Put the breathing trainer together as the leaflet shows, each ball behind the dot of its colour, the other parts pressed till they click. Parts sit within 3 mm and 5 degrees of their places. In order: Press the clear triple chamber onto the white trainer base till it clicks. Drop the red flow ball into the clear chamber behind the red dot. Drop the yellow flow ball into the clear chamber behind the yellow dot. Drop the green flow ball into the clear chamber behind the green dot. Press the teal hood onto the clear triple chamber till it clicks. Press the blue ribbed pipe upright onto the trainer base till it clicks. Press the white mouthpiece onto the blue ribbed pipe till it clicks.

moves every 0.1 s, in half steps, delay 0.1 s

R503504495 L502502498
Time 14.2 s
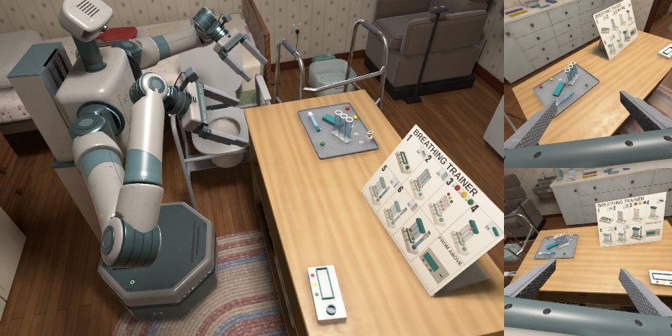C544 R481654455572562531517528405128e427657360 L493680567569563464457497410128e431682659

R502498498 L502498498
R504486497e518474511 L502486498e484482511
R504470497e518456511 L503468495e486462511
R504452497e521440512 L504450497e488446511
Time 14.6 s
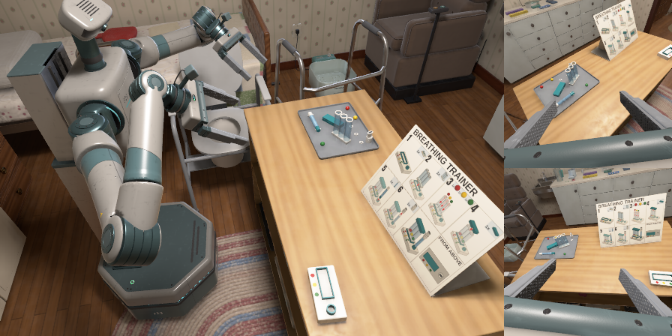C544 R481651455572562531517528405128e427654360 L493677567569563464457497410128e431679659

R501448496e523440514 L502446498e490446510
R502454498e523444514 L502454498e488452511
R504460497e521448512 L504458497e485456509
R504460497e518444511 L504458497e486452511
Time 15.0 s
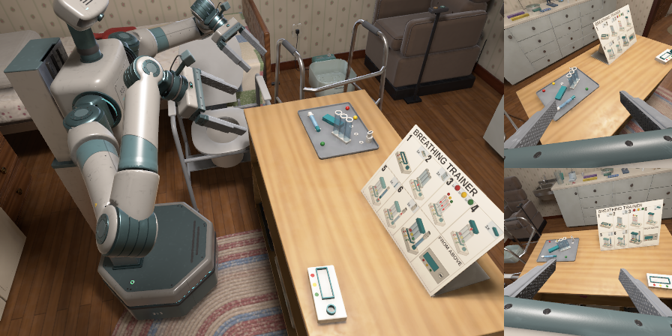C544 R481641455572562531516528405128e428646360 L493667566569563464457497410128e432671659

R504460497e518446511 L504458497e484454511
R504460497e516444509 L502458498e484452511
R504466497e514448508 L502464498e480456512
Re512460508 L504478497e480468512
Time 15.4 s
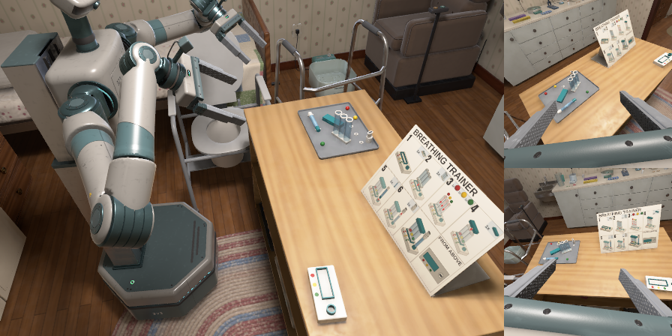C544 R481633455572562531517528405128e428638360 L493659566569563464457497410128e432663659

L504494497
hold
hold
R503502495
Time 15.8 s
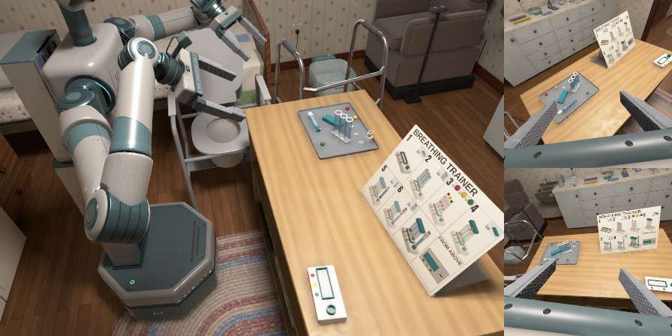C544 R481633455572562531517528405128e427636359 L493659566569563464457497410128e431661659

hold
hold
B501498495
B503495485
B505490473
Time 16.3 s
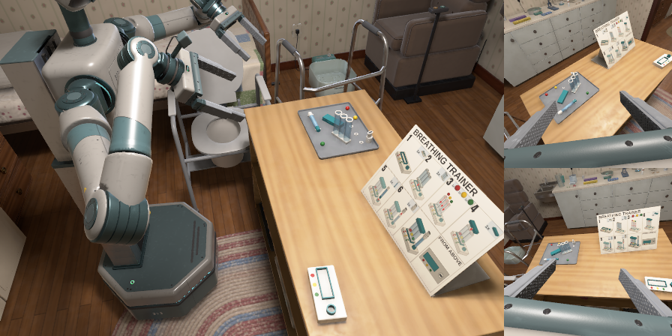C544 R480633453573562530516527405128e424636357 L494659565569563463456496410128e435661656

B506486462
B508482452
B510479443
B511477435
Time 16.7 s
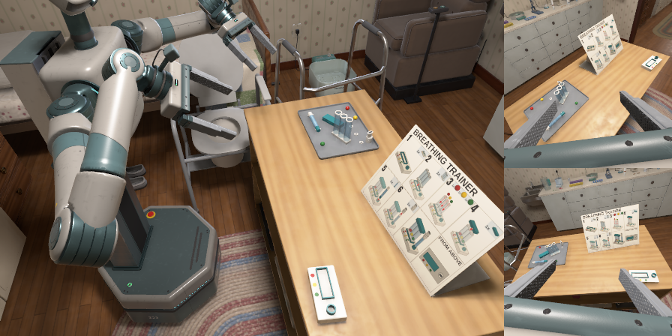C544 R476633430576562520503528404128e405636341 L503659539563563455444497417128e458661636

B511475429
B511473425
B512472423
B512472423
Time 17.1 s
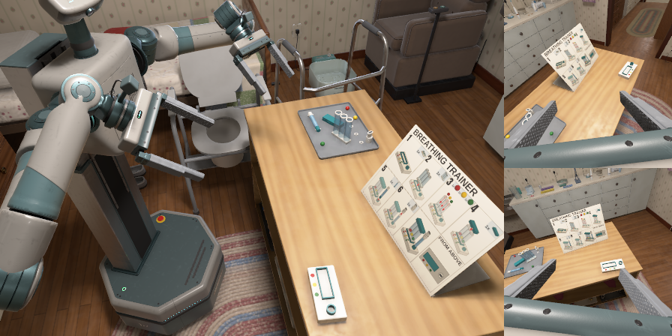C544 R460633395579562503482528406128e371636323 L510659496552563442428496431128e488661599

B512473426
B511474431
B511477437
B509480445
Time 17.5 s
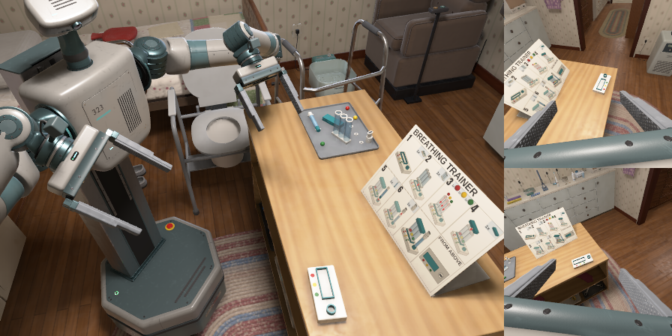C544 R437633363577562486462528412128e336636313 L508659451538563432414497448128e508661558

B508484455
B508488465
B507492476
B504497489
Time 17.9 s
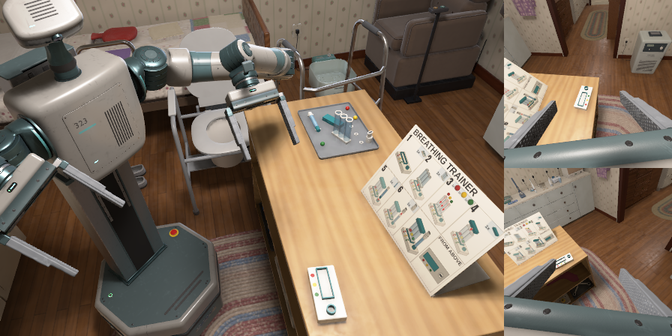C544 R419633346575562477452529417128e319635310 L501658424530563429409497459128e514661537

hold
hold
hold
hold
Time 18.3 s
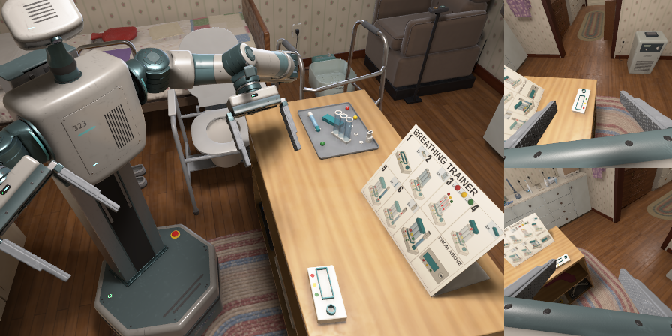C544 R420633347575562476451528418128e320635310 L502659424529563428408496460128e515661537

hold
R499502502
hold
hold
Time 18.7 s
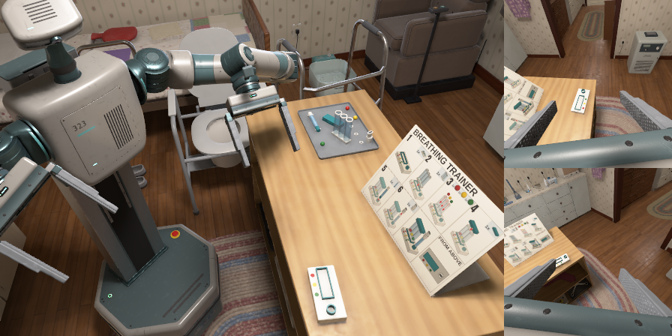C544 R419633346575562476451528418128e319635310 L501659423529563428408497460128e515661537

hold
hold
hold
hold
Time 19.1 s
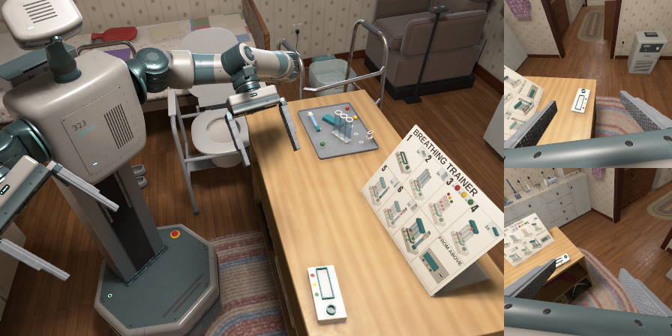C544 R419633346575562476451528418128e320635310 L501659423529563428408497460128e515661537

E505499
E524497
E554493
E588489
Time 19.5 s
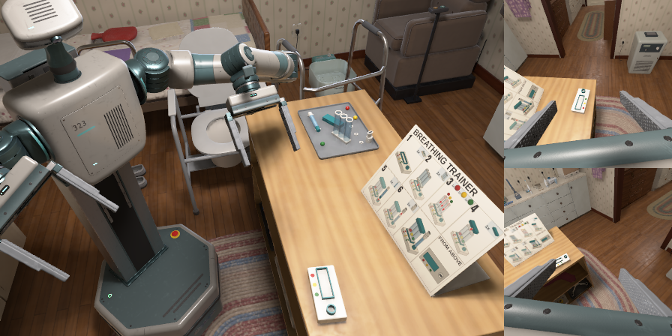C544 R419633346575562476451528418128e320635310 L501659423529563428408497460128e515661537

E617485
E635483
E639482
E629483
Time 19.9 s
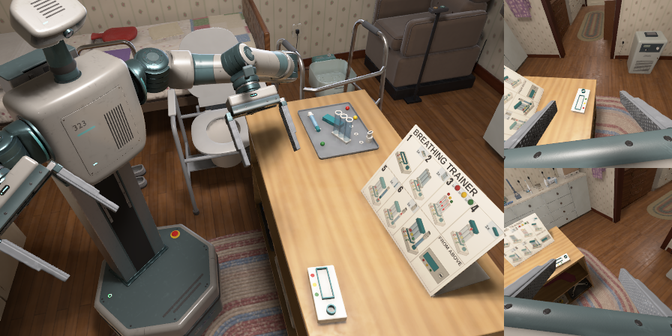C544 R419633346575562476451528418128e320635310 L501659423529563428408497460128e515661537

E606486
E573491
hold
hold
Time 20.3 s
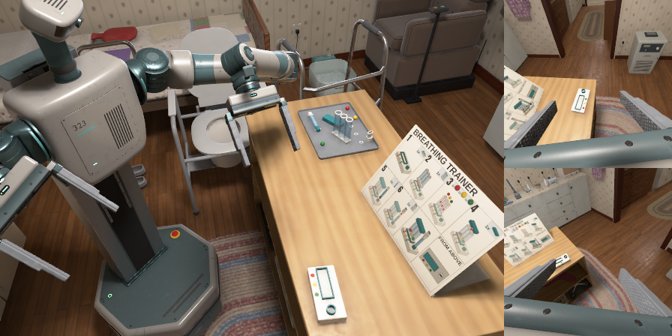C544 R419633346575562476451528418128e320635310 L501659423529563428408497460128e515661537

hold
hold
hold
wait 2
L509506511500496500500
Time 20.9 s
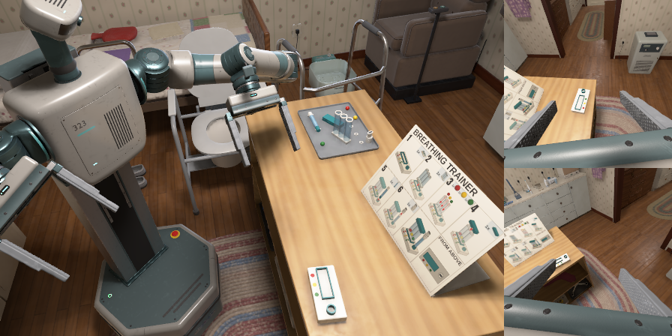C544 R419633346575562476451528418128e320635310 L501659423529563428408497460128e515661537

L519508524500492502496
L537516547502482504500
L553522567502474504496
L568528586503464506500
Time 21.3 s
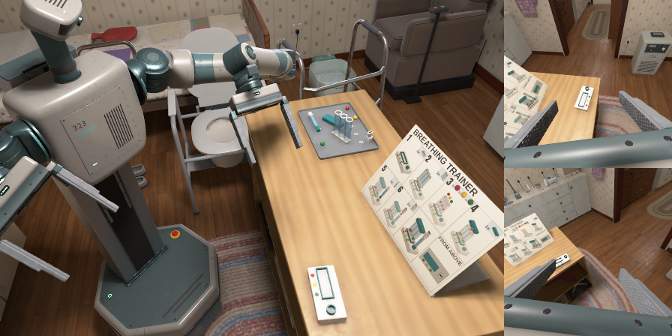C544 R419633346575562476451528418128e320635310 L507661429534564431412495452120e513661544

L579532600503458506496
L586534609503454506500
L588536613503454506496
L588536613503454508500e456468587
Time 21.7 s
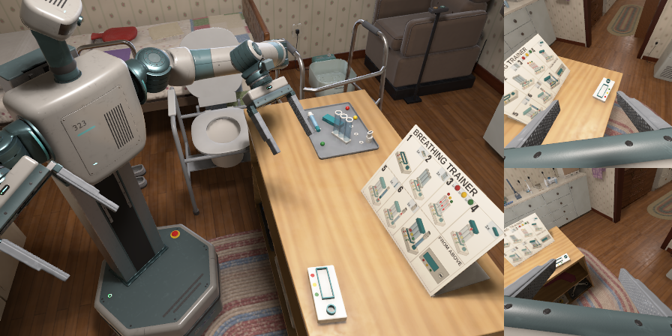C544 R419633346575562476451528418128e319635310 L523667450549567445430493429112e506659561

L586538613503454508500
L583538614505454509500
L581542616505454507500
L577544616505454507500
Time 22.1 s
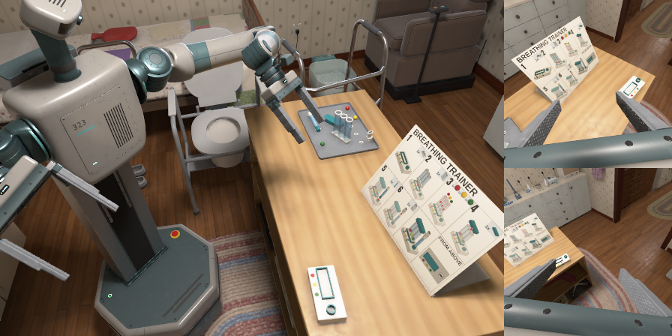C544 R419633346575562476451528418128e319635310 L535672467558571459450491414112e497652575

L575548615503452506500
L571550617503452508500
L569552617503454508500
L565554616505454507500
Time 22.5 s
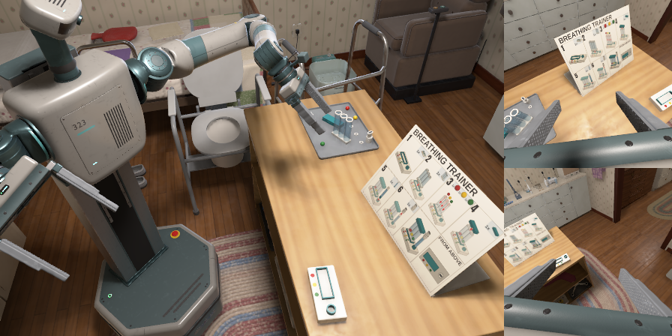C544 R419633346575562476451528418128e319635310 L548680487563574478477491403112e490646585

L561558618505454507500
L557560617505454507500
L555562619503454508500
L553564619503454508500
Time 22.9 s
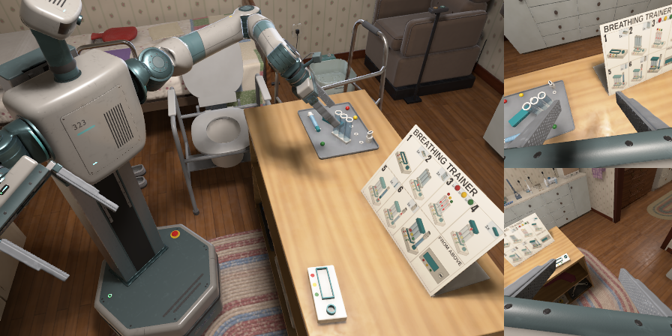C544 R419633346575562476451528418128e319635310 L557690508563577498504493400112e485641589

L551566619505454509500
L547570618505454509500
L547568618505454507500
L545568618505454507500
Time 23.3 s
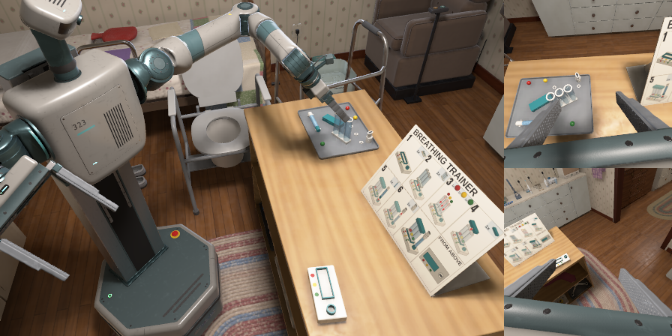C544 R419633346575562476451528418128e319635310 L567703531556581519536497407112e484640590

L543568614503456506500
L539572597503462506500
L534572574502472504500
L525562545502484502500
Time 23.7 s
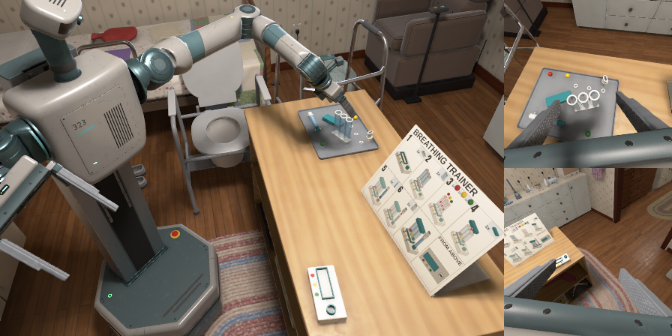C544 R419633346575562476451528418128e319635310 L573714546548582530554500416112e486644589

L517544524
L509528509
hold
hold
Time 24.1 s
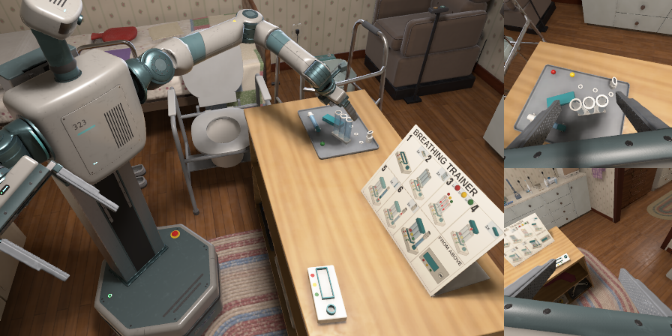C544 R419633346575562476451528418128e319635310 L575719549547582532556500417112e486646588

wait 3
L502506502
L504506502
hold
hold
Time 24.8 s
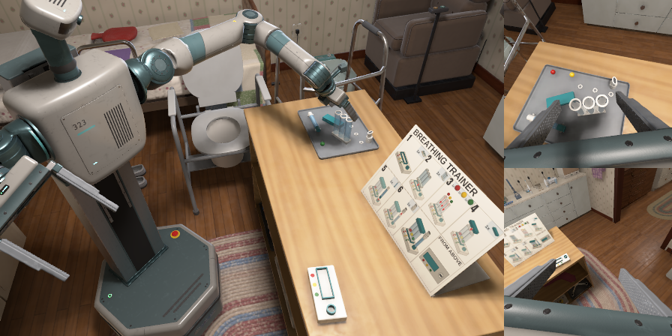C544 R419633346575562476451528418128e319635310 L575719549547582532556500417112e487646588

hold
L502512502
L504524502
L507546505
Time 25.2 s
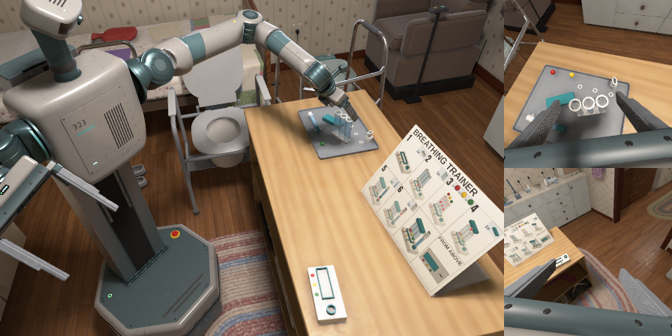C544 R419633346575562476451528418128e319635310 L575721549547582532556500417112e487647588

L511562507
L513574510
L515574510
L515560510
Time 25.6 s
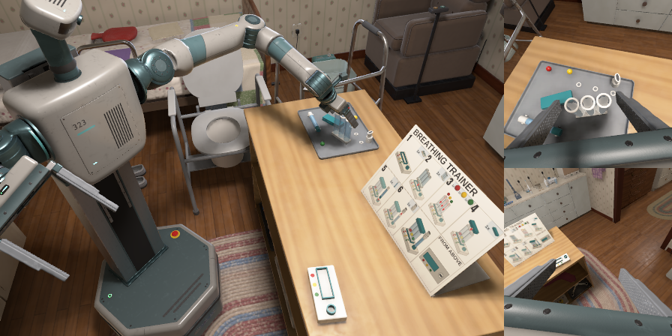C544 R419633346575562476451528418128e319635310 L577732551547582532556500417112e488652586

L511542507
hold
L504510502
L502506500
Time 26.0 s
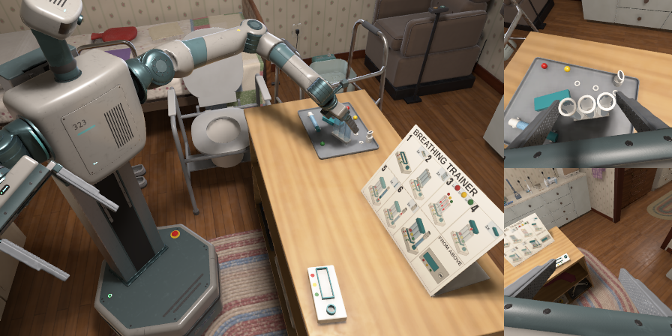C544 R419633346575562476451528418128e319635310 L578737551547582532556500417112e488654585

L502506500500498500463
hold
hold
hold
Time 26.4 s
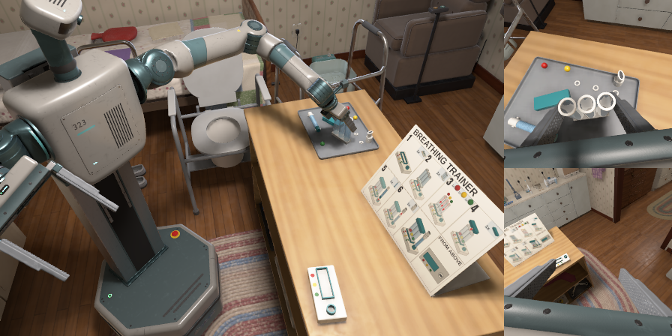C544 R419633346575562476451528418128e319635310 L578737551547582533557500418087e489655585

L502502502
L502496502
L502486500
L500472500
L500460500
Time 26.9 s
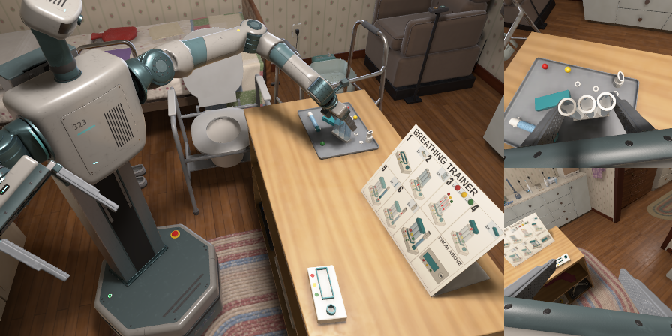C544 R419633346575562476451528418128e319635310 L578734551547582533557500418087e488654585

L500462502
L502472502
L502486502
hold
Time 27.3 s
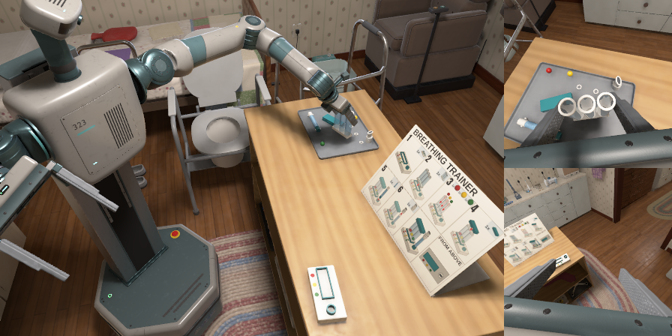C544 R419633346575562476451528418128e319635310 L578728551547582533557500418087e488651586

hold
hold
L501498494500502500500
L498492484
L491490457500504500500
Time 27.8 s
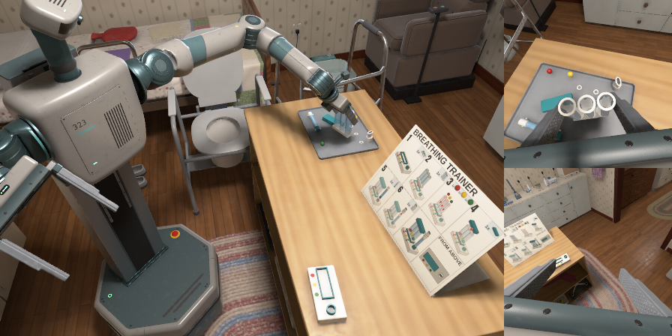C544 R419633346575562476451528418128e319635310 L578727551547582532556500417087e488651586

L484496430500506500500
L477500403500508500500e524532471
L473502384500510500500
L472498374500512500500
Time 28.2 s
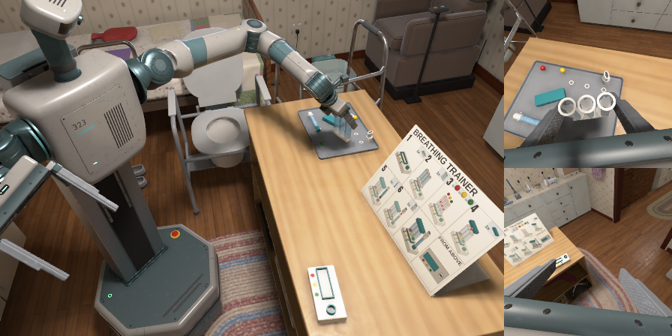C544 R419633346575562476451528418128e319635310 L575726538549582531553500415087e491656581

L471500370500512502500
L471500370500512500500
L469500370500512500500
L469498370500512500500
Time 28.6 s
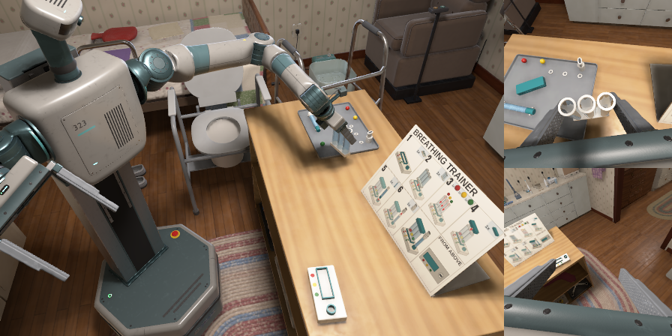C544 R419633346575562476451528418128e319635310 L570725515551582527547500412087e498667570

L469498372500512500500
L469498370500512500500
L469500372500512500500
L469500370498512500500e536526401
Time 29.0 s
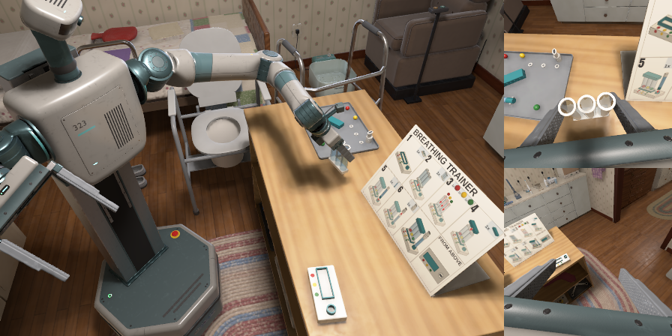C544 R419633346575562476450528418128e319635310 L564724492552582524541500409087e504676555

L469500370498512500500e539500404
L469498370498512500500e544474400
L469498370500514502500e544460396
L469498372500514502500e543450394
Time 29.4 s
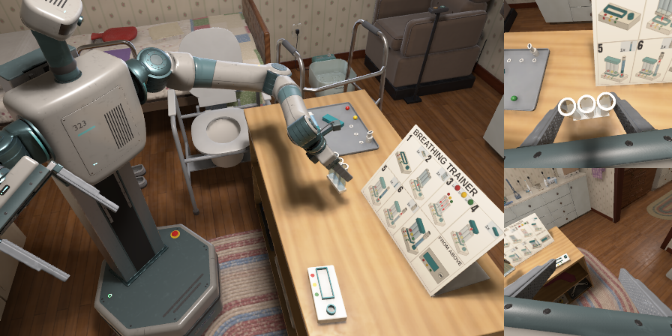C544 R419633346575562476450528418128e319635310 L559724468554582520534500406087e511674537

L469498372500512502500e535458389
L469496372498512500500e529456387
L469496372498512500500e519470385
L467496371498512500500e512474381
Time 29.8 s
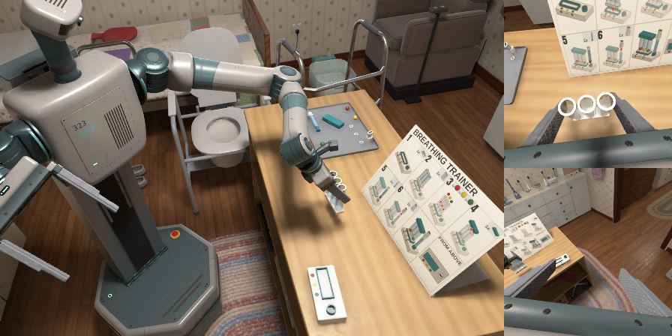C544 R419633346575562476450528418128e320635310 L553723442555582515526500403087e517667518

L467498371498512500500e506474380
L467498371498512500500e498480379
L469496372500512500500
L467496371500514500500
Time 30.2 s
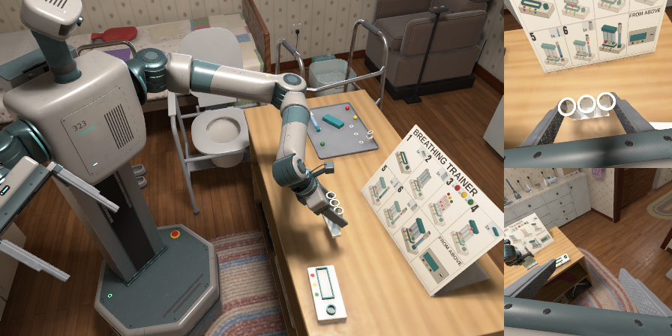C544 R419633346575562476450528418128e320635310 L547722419556582511519500402087e517664497

L467496371498514500500
L467496371498512500500
L468498373498512500500
L471506388498510500500
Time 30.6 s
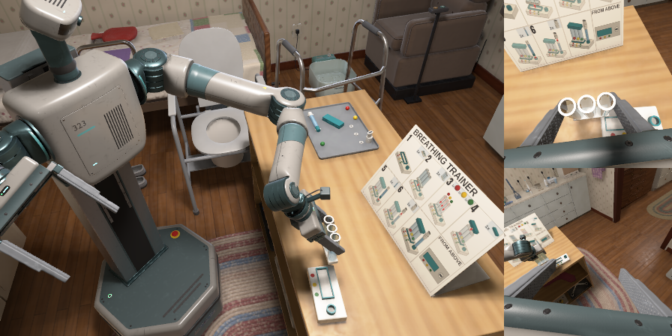C544 R419633346575562476450528418128e320635310 L542722399557582508513501401087e512665476

L476518409498510500500
L484526444
L493530475
L497522494
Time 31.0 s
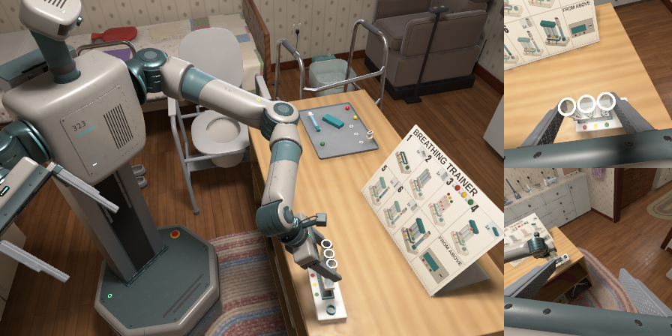C544 R419633346575562476450528418128e320635310 L538725384557582505508500400087e507666466

hold
hold
hold
hold
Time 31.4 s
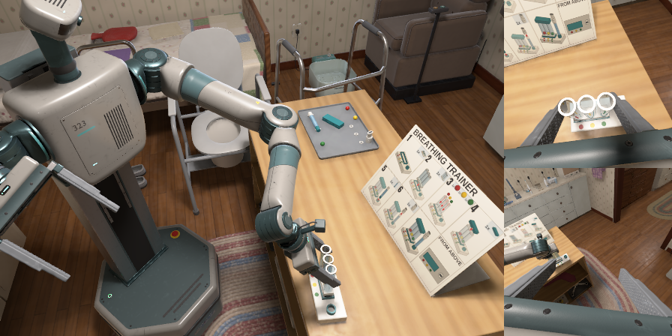C544 R419633346575562476451528418128e320635310 L538727383557582504507500400087e507667466

hold
L500498504
hold
L500498504
hold
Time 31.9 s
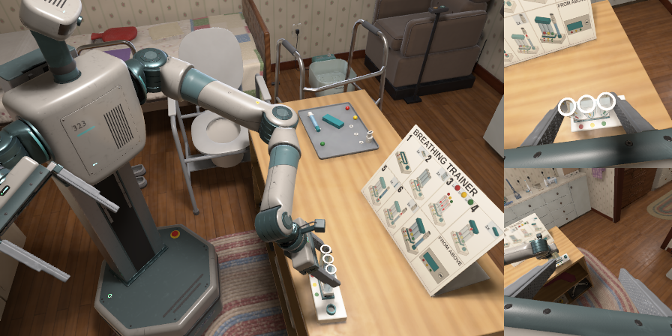C544 R419633346575562476451528418128e320635310 L538726383557582504507500400087e507667466

hold
L500506504
L500514504
L500520504
L500522504
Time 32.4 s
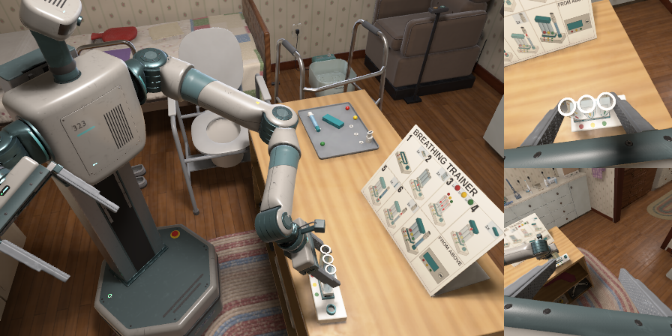C544 R419633346575562476451528418128e320635310 L538728384557582504508500400087e507668466

L500520502
L500520502
L500524504
L500526504
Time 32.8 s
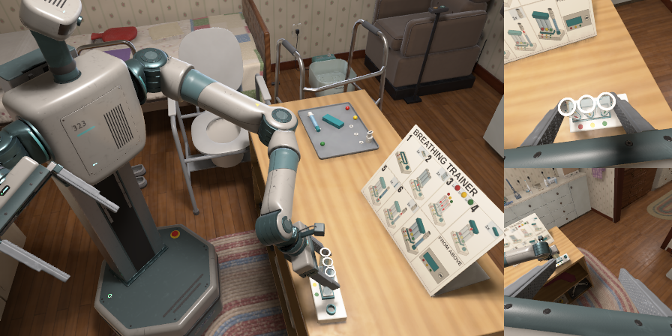C544 R419633346575562476451528418128e320635310 L538731384557582504508500400087e507669466

L500532504
L500542504
L500546502
L500548502
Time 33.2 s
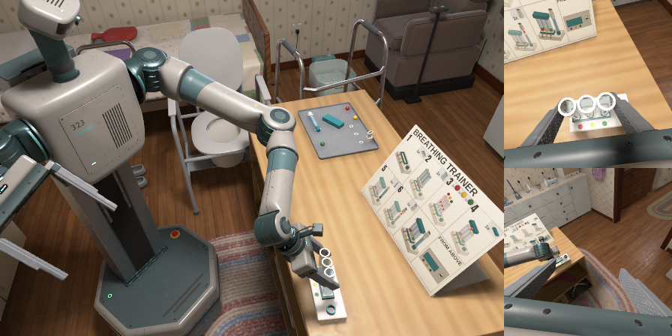C544 R418633347575562476451528418128e320635310 L538731384557582504507500400087e506670465

L500548504500500502500
L500546504
L500536504
L500522504
L500512504
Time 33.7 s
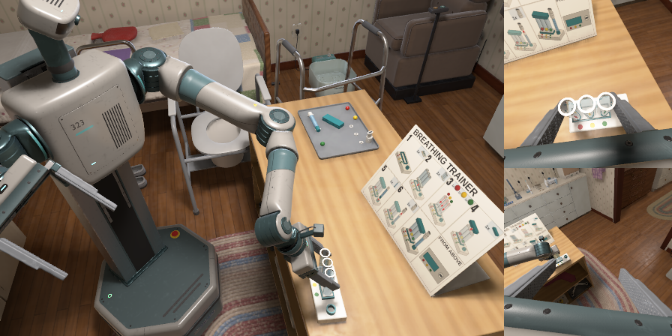C544 R418633347575562476451528418128e320635310 L538731384557582504507500400087e506670465

L500502504500500500500
L500498504
L500494504
hold
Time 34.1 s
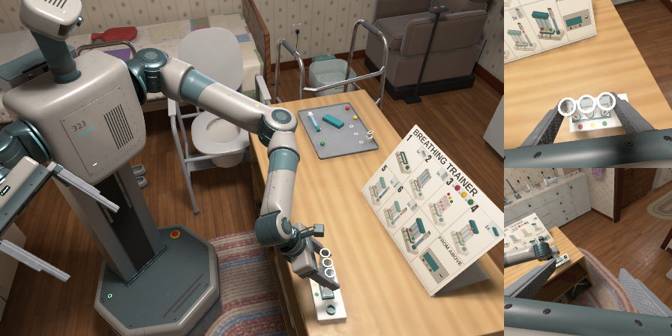C544 R420633346575562476451528418128e320635310 L538731384557582504507500400087e507670466

hold
hold
hold
hold
